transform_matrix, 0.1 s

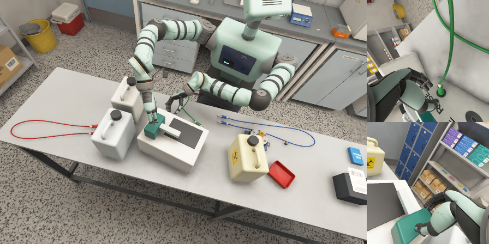R 659 -158 231, -7 19 -98, 85 52 3, 39, tips 13 14 105, 20 63 105, 5 67 106. L 506 -156 85, 85 20 -50, -4 95 31, 28, tips 13 -19 104, 20 -60 105, 5 -60 105. Base. Camera 991 81 853, -50 -18 -85, -48 87 11
right matrix: -0.518 0.852 -0.075 0.659 0.832 0.523 0.186 -0.158 0.197 0.034 -0.980 0.231; gripper: 0.039; thumb: 0.013 0.014 0.105; index: 0.020 0.063 0.105; middle: 0.005 0.067 0.106
left matrix: -0.532 -0.042 0.846 0.506 0.237 0.951 0.197 -0.156 -0.813 0.305 -0.496 0.085; gripper: 0.028; thumb: 0.013 -0.019 0.104; index: 0.020 -0.060 0.105; middle: 0.005 -0.060 0.105
base: 0.000 0.000 0.000

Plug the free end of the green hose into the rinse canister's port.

right matrix: -0.518 0.852 -0.076 0.660 0.832 0.523 0.185 -0.158 0.197 0.032 -0.980 0.233; gripper: 0.036; thumb: 0.013 0.015 0.104; middle: 0.005 0.064 0.105
left matrix: -0.655 -0.050 0.754 0.502 0.177 0.960 0.218 -0.154 -0.734 0.277 -0.620 0.094; index: 0.020 -0.060 0.106
